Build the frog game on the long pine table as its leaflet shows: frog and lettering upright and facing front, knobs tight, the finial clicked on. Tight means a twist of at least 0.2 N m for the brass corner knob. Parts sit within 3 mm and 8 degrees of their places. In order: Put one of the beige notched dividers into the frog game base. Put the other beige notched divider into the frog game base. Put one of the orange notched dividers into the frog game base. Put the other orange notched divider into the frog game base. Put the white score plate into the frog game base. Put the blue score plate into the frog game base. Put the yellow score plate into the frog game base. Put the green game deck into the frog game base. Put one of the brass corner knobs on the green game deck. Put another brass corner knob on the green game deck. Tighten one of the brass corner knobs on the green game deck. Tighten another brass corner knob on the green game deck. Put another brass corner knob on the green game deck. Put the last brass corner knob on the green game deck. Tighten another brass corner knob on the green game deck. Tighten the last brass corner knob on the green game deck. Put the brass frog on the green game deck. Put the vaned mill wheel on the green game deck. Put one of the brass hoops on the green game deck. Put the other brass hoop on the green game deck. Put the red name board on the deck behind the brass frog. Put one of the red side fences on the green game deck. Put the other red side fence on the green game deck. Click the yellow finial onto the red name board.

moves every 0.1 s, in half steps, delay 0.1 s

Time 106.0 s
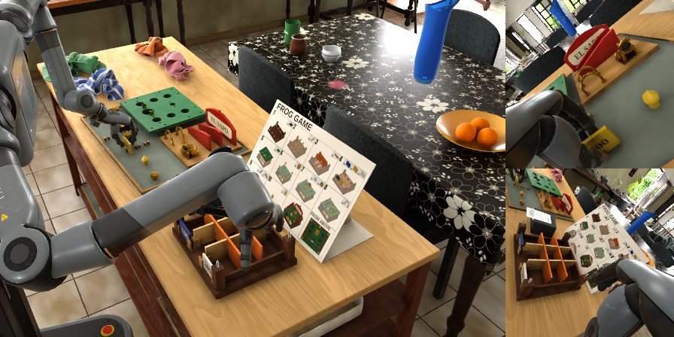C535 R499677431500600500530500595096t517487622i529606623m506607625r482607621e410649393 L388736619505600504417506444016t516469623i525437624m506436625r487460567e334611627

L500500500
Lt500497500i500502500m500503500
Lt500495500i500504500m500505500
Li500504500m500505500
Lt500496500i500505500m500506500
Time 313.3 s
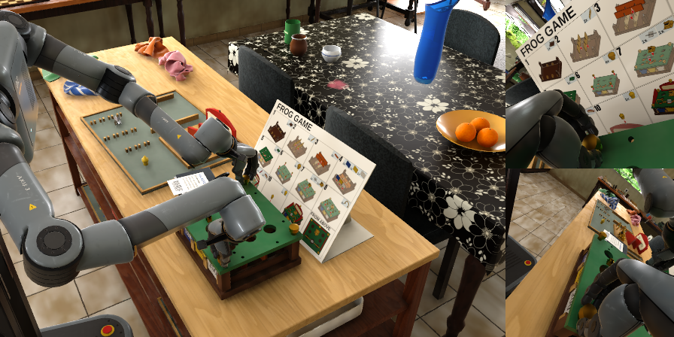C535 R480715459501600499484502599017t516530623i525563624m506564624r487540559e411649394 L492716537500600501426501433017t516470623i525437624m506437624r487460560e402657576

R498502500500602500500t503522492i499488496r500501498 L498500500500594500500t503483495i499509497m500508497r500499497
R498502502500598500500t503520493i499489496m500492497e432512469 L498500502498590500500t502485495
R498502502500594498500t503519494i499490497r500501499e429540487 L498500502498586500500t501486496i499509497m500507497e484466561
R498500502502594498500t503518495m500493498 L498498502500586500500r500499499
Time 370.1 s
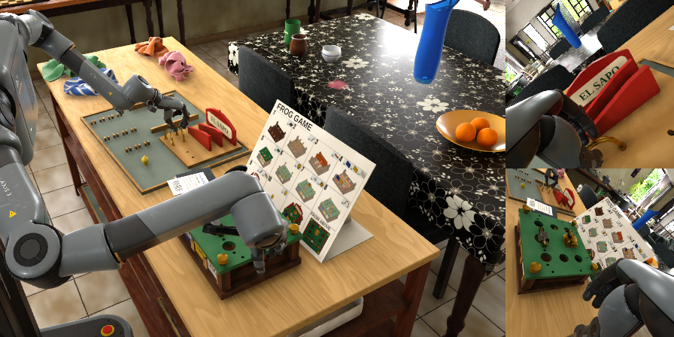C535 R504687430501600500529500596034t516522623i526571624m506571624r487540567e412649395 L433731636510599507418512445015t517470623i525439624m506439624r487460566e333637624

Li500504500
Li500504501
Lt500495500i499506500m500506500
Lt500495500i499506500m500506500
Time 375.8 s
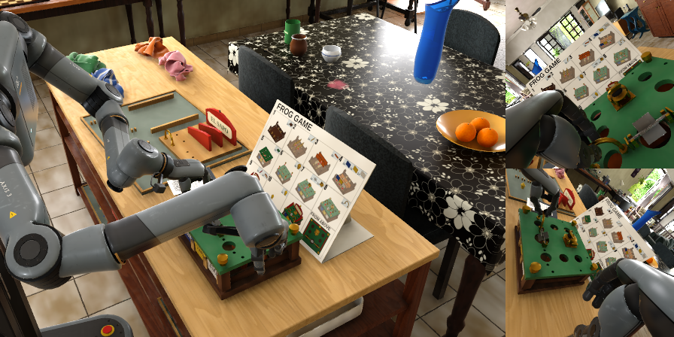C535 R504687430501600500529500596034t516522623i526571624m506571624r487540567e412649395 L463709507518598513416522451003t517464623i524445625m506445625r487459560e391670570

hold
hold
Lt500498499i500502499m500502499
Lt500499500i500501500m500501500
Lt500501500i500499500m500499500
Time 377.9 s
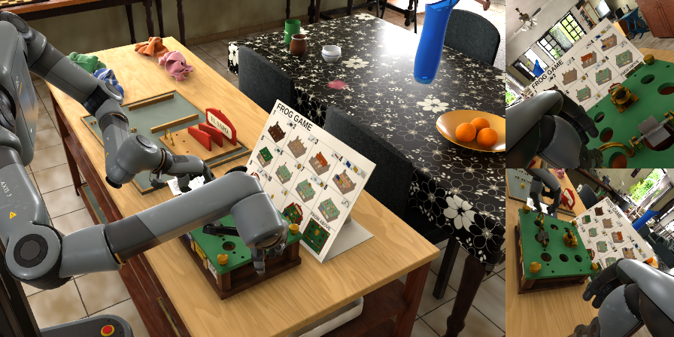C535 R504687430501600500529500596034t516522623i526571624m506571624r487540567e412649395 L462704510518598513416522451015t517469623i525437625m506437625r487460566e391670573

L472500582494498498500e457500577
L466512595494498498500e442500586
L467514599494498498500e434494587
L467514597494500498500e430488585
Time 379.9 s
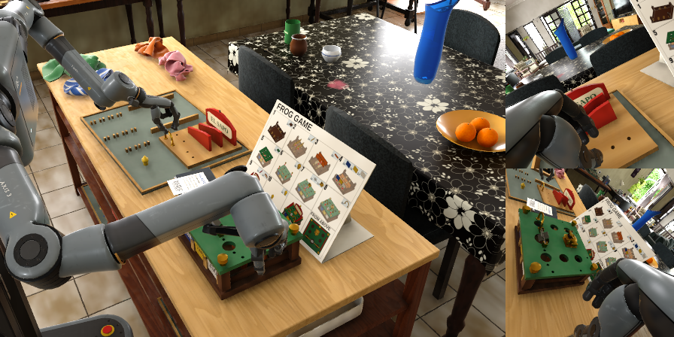C535 R504687430501600500529500596034t516522623i526571624m506571624r487540567e412649395 L427718615524597489419513443015t517469623i525437625m506437625r487460566e326623625

L468520590494498498500
L475526570494500498500
L485534539e490530495
L495528516
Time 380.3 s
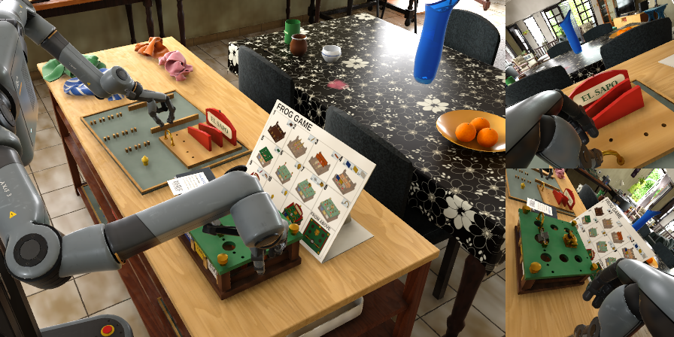C535 R504687430501600500529500596034t516522623i526571624m506571624r487540567e412649395 L422724630524596485419511442015t517469623i525437625m506437625r487460566e322625624

L500512506
L500502500
hold
hold
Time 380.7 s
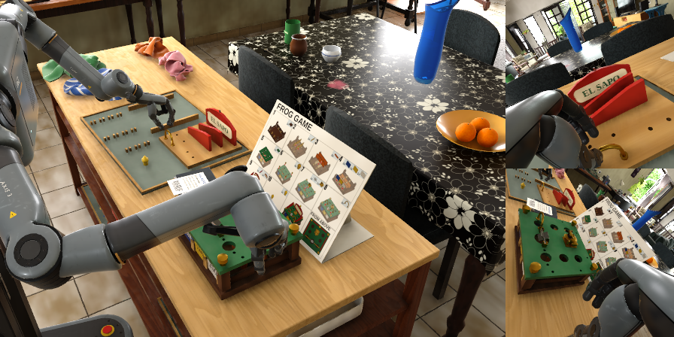C535 R504687430501600500529500596034t516522623i526571624m506571624r487540567e412649395 L422726631524596485419512442015t517469623i525437625m506437625r487460566e322627624

L502510500
L502520500500498500500
L502524500
L500522500
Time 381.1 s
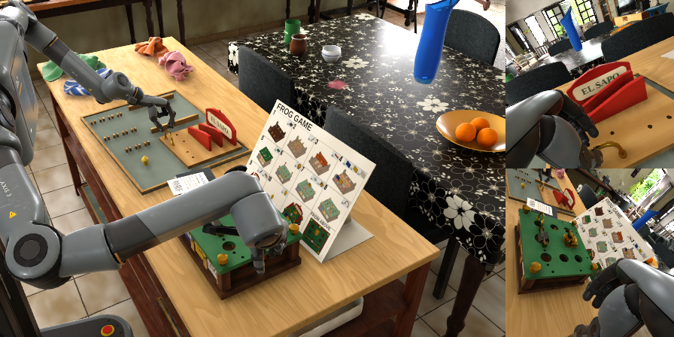C535 R504687430501600500529500596034t516522623i526571624m506571624r487540567e412649395 L422729631525596486420512441015t517469623i525437625m506437625r487460566e322629624

L500514500
hold
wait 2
Lt500496500i499506500m500505500
hold
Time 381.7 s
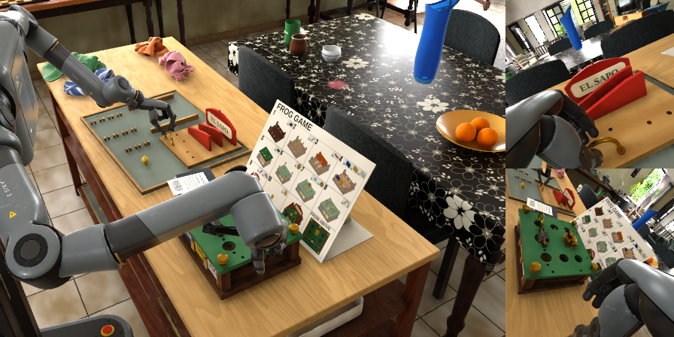C535 R504687430501600500529500596034t516522623i526571624m506571624r487540567e412649395 L422731631525596486420512441015t517469623i525437625m506437625r487460566e322633623

Lt500496501i499506500m500505500
Lt500496500i499507499m500505499
Lt500496500m500505500
Lt500499499i500502499m500505500
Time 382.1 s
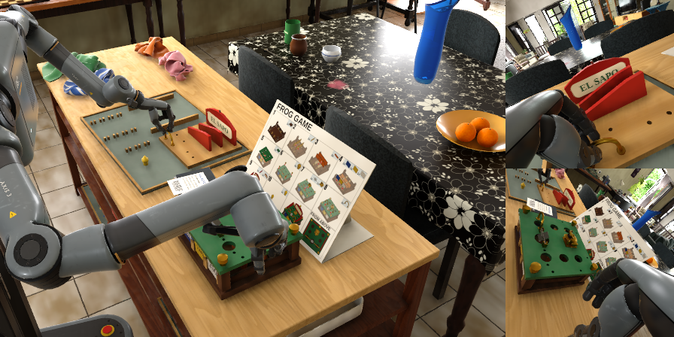C535 R504687430501600500529500596034t516522623i526571624m506571624r487540567e412649395 L422731631525596486420512441005t517465624i524444625m506443625r487460566e322633623

Lt500497499i500502499m500500499
Lt501492498i500504499m500501499r500500499
Lr500500497
Lt501493498
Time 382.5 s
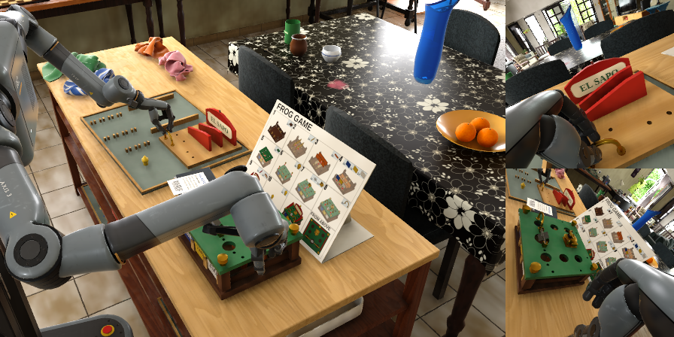C535 R504687430501600500529500596034t516522623i526571624m506571624r487540567e412649395 L422731631525596486420512441004t517465624i524445625m506444624r487460566e322632623

Lr500500497
hold
Lm500502498r500500497
L500492500
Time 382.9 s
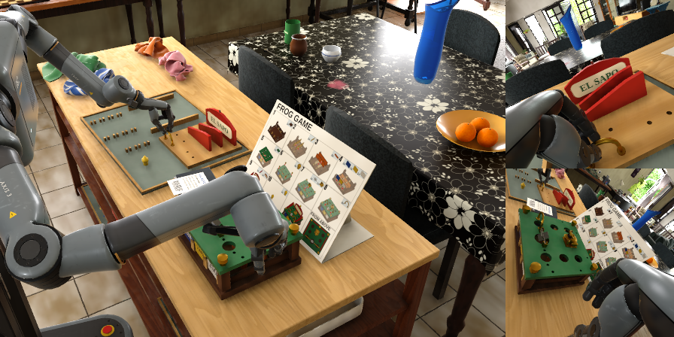C535 R504687430501600500529500596034t516522623i526571624m506571624r487540567e412649395 L422731631525596486420512441003t517464624i524445625m506444625r487460562e322632623

L500474500
L500450500r500499499
L498428500
L500410498
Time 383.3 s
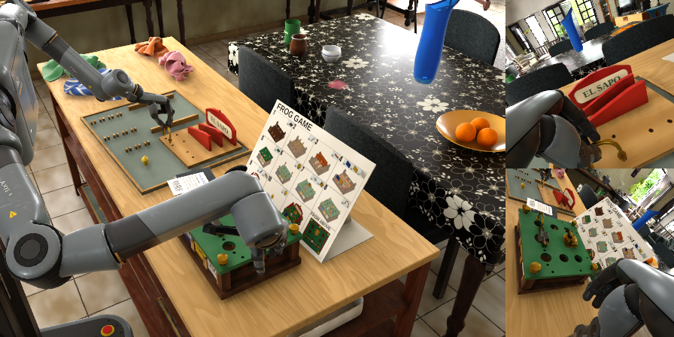C535 R504687430501600500529500596034t516522623i526571624m506571624r487540567e412649395 L422721631525596486420512441003t517464624i524445625m506444624r487459560e322622624

L504398496
L515402481
L533416458500502500500
L548434441
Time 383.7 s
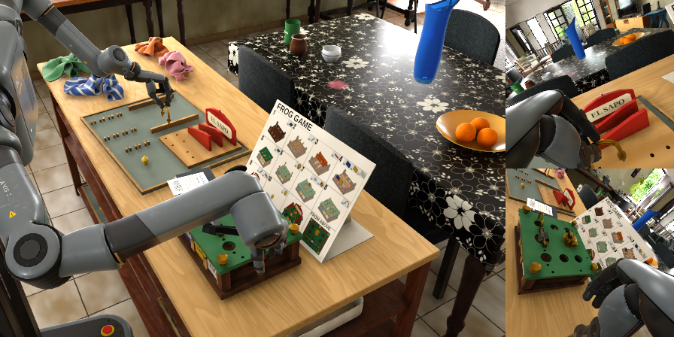C535 R504687430501600500529500596034t516522623i526571624m506571624r487540567e412649395 L426700627525596486420512441003t517464624i524445625m506444624r487459560e325601623

L557454430502500498500
L561474422
L564486417502500498500e523588518
L566494415e541600513
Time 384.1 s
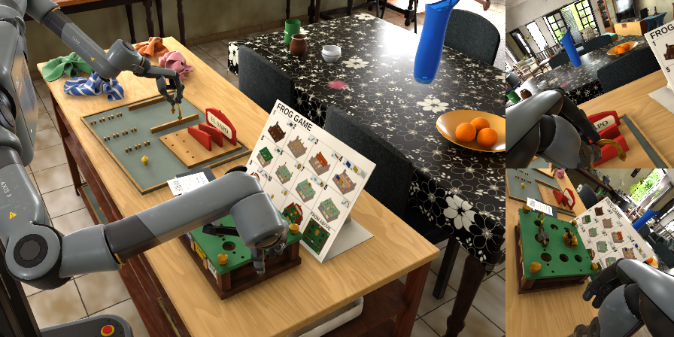C535 R504687430501600500529500596034t516522623i526571624m506571624r487540567e412649395 L437693612526596486420513442003t517464624i524445625m506444624r487459560e326608625

Re502496500 L568496415e551606507
L564498415502500498500e560600498
L564498411502502496500e571596487
L560502412e577586481
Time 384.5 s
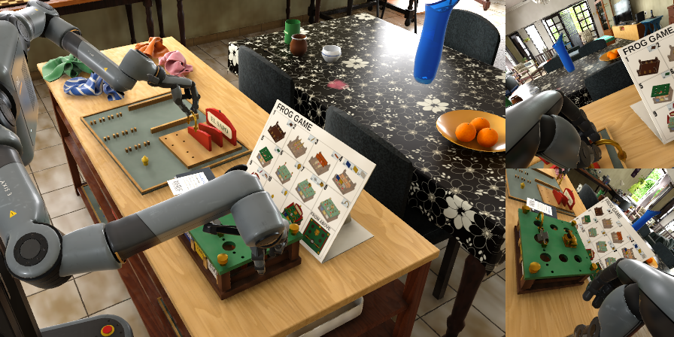C535 R504687430501600500529500596034t516522623i526571624m506571624r487540567e412649395 L454693590527596487419515443003t517464624i524445625m506444624r487459560e342635625

L558498410502500498500e582574472
L554500408502500496500e582566464
L549500404e581558458
L545500403502500498500e581550452
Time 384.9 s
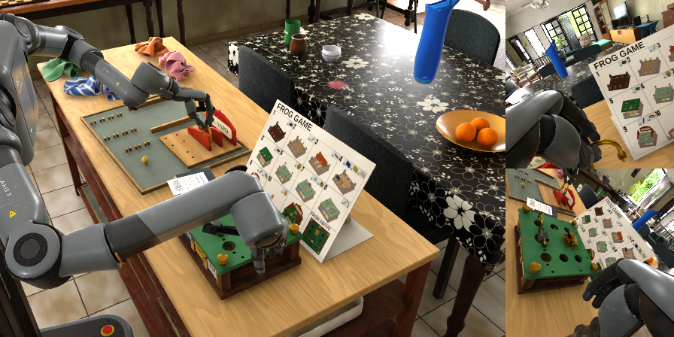C535 R504687430501600500529500596034t516522623i526571624m506571624r487540567e412648395 L464693572528595488419517443003t517464624i524445625m506444624r487459560e356647620

L541498401502500498500e579542448
L535498399e576536443
L531500400500500498500e570530439
L527500396502502496500e568524435
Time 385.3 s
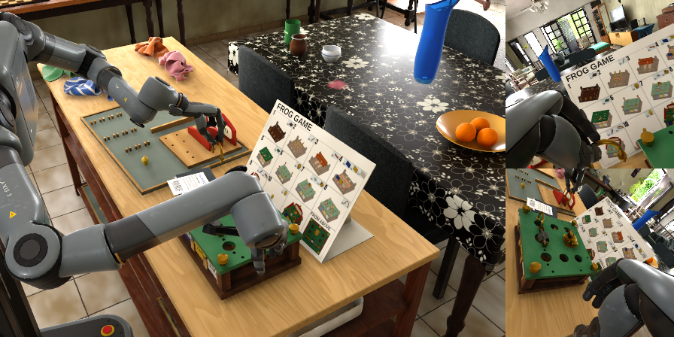C535 R504687430501600500529500596034t516522623i526571624m506571624r487540567e412649395 L473693550529595489420518443003t517464624i524445625m506444624r487459560e373657608

L523500396t501495499i500505498m500501500r500499500e563520431
L519500396500500498500e557516428
L515498395500500498500e553514422
L511500393502500498500e549510420
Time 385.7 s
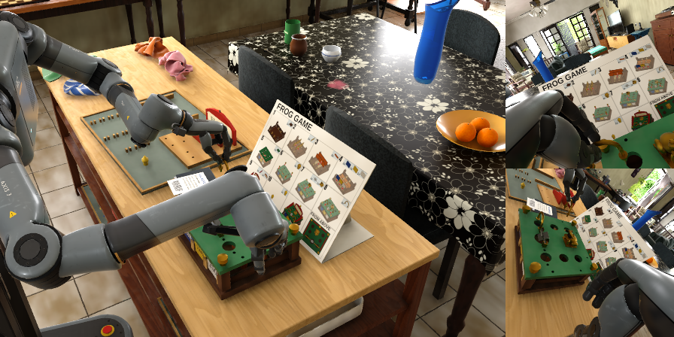C535 R504687430501600500529500596034t516522623i526571624m506571624r487540567e412648395 L478693524531595490420521444004t516465624i524446625m506444624r487458560e390662588

L511500393502500496500e546504419
L509498393e540500415
L507498393500502498500e534496413
L507500393500502498500e530492410
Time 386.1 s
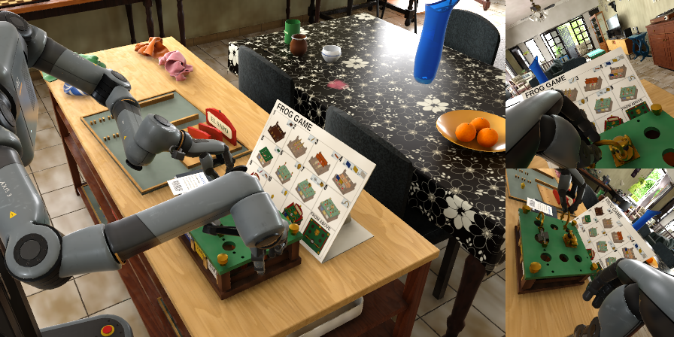C535 R504687430501600500529500596034t516522623i526571624m506571624r487540567e412649395 L480693503533594491420523444004t516465624i524446625m506444624r487458560e398663574

L507502397e524488408
L507514405500500498500e520480416
L505534423e522472436
L505546450500502498500e517474459
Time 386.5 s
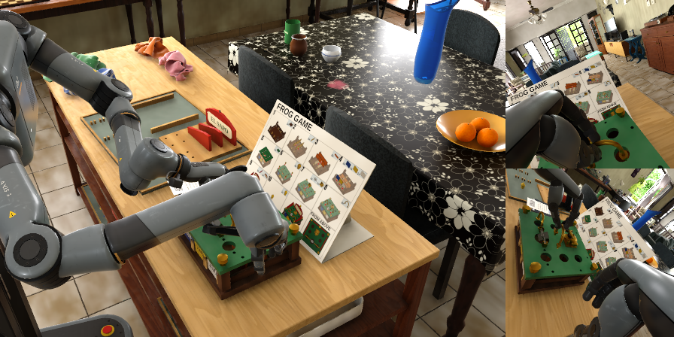C535 R504687430501600500529500596034t516522623i526571624m506571624r487540567e412648395 L481695481534594492420524445004t516465624i524446625m506444624r487458560e403660554

L502548478e511482481
L500536496e508490493
L498516502e504496500
L500504502500500500500
